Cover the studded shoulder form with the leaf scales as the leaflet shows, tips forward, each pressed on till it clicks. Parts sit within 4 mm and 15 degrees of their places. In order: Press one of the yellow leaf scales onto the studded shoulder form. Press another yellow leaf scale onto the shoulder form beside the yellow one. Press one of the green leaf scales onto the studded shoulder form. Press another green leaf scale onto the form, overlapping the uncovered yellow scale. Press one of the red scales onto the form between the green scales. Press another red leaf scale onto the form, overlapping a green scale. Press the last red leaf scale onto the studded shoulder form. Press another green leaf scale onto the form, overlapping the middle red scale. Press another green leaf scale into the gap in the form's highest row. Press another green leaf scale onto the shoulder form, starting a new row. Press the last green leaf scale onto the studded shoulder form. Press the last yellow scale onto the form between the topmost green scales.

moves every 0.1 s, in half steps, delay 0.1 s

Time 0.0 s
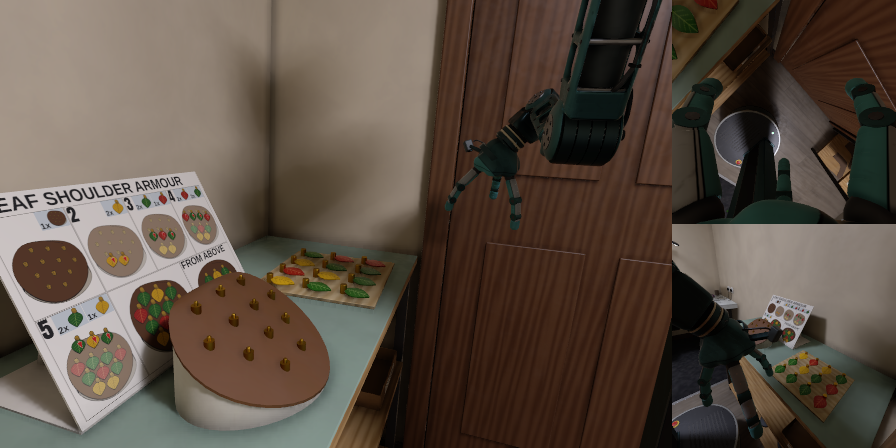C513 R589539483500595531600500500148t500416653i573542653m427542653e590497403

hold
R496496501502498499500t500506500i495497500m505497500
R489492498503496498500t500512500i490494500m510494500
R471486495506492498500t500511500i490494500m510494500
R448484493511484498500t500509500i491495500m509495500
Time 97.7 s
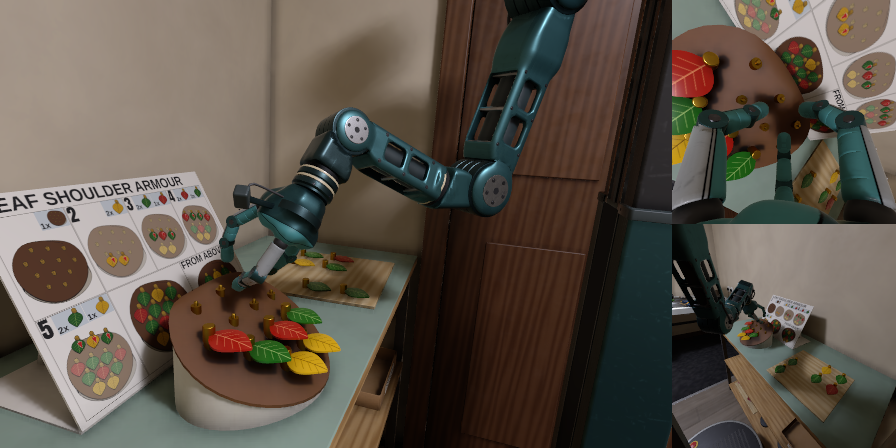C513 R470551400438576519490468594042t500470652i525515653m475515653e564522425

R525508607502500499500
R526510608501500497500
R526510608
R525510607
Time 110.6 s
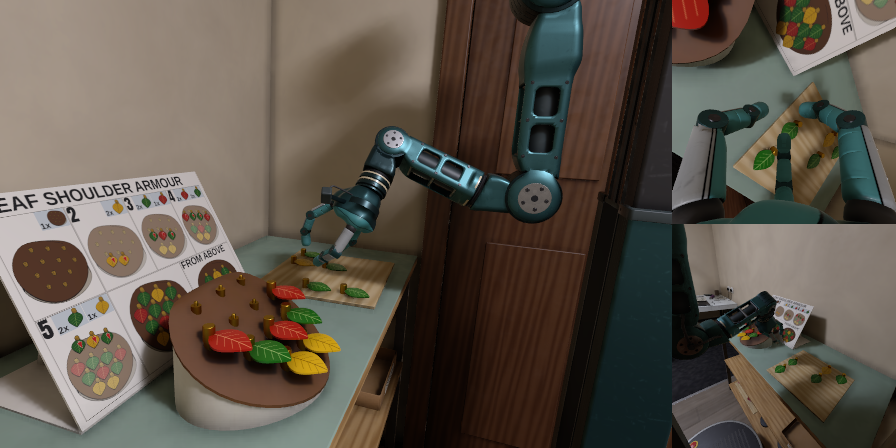C513 R498560448442579519491470595042t500470652i525515652m474515652e590524429

R547548582501502494500
R541550569
R528552551501502497500
R517548532
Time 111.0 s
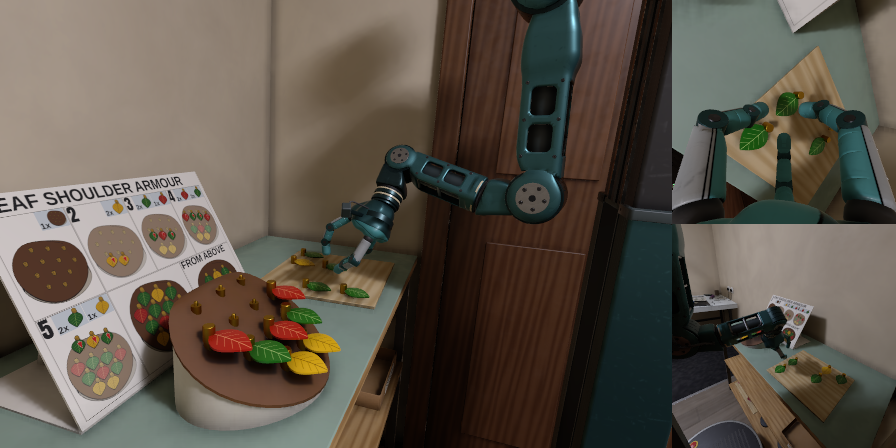C513 R506569461444580519491471595042t500470652i525515652m474515652e589524427

R509536516
R503524505
R501514502
hold
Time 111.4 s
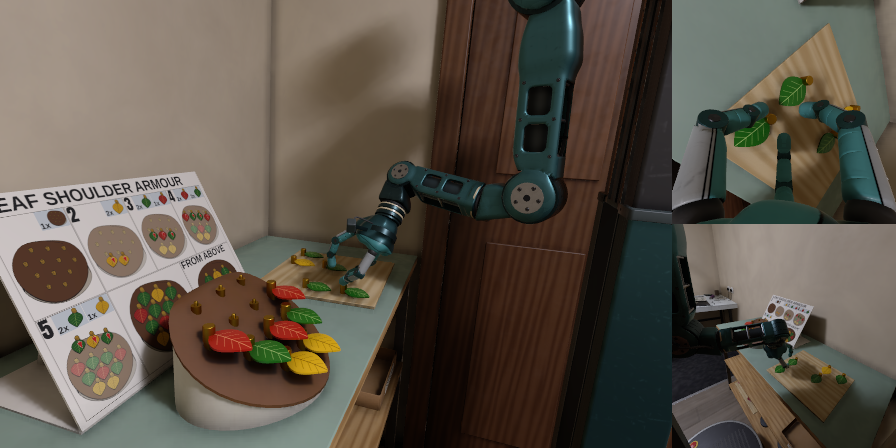C513 R508576464444581520491471595042t500470652i525515652m474515652e588524427

R500500500
hold
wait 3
R500506500t500504500i496498500m503498500
R500514500
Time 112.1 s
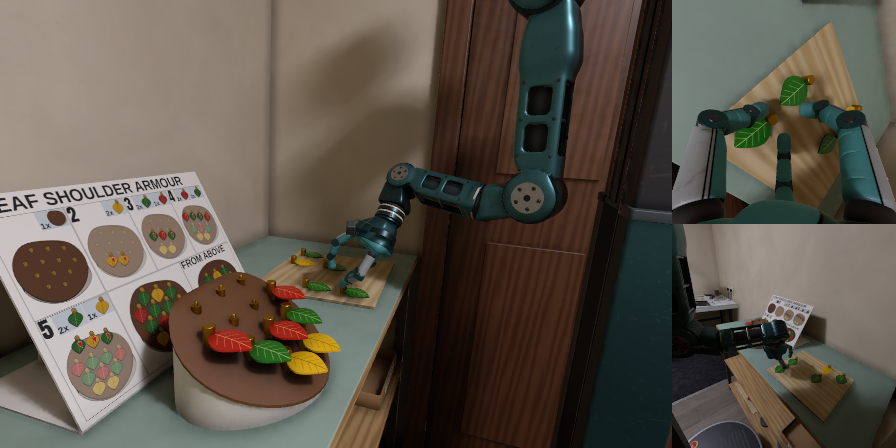C513 R508577464444581520491471595041t500471652i525514652m475515652e588524427

R500520500t500504500i496498500m503498500
R500522500t500504500i496498500m504498500
R499520498t500504500i496498500
R499514498t500504500i496498500m503498500
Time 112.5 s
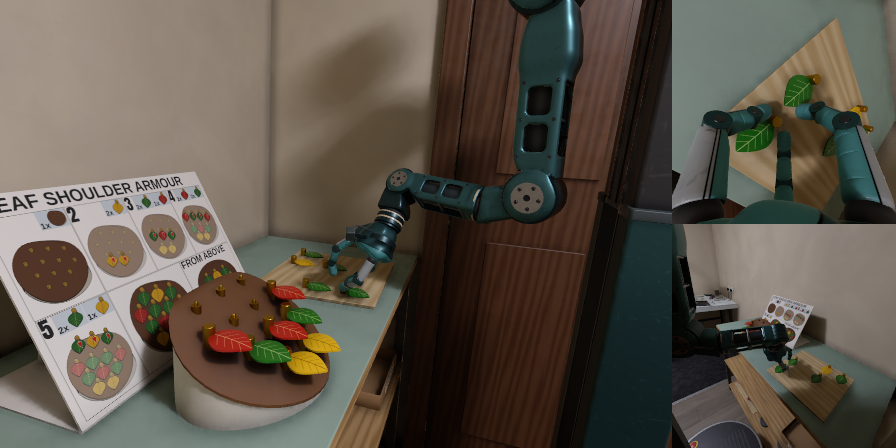C513 R508581464444581520491471595030t500477652i520511652m479512652e588524427

Rt500504500i496498500m504498500
Rt500504500i496498500
Rt500504500i496498500m504498500
Rt500504500i496498500m504498500
